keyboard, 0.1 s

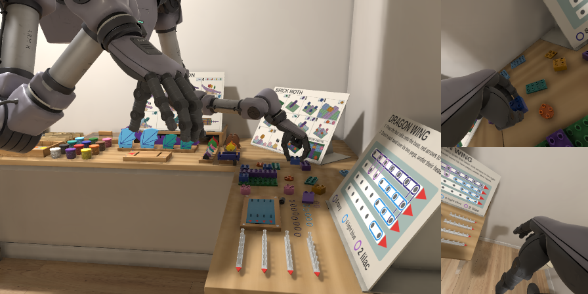R -87 107 543, 0 100 0, 88 0 -48, 96, tips 15 -12 123, 26 105 124, 5 106 125, -16 106 122, -40 102 103. L 255 347 1211, 1 100 0, -99 1 13, 25, tips 15 -28 124, 22 -68 125, 5 -68 125, -12 -43 55, -28 -40 51. Base. Camera 414, 0 25 97, 100 1 0

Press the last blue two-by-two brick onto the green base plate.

L> a17 s14 x15
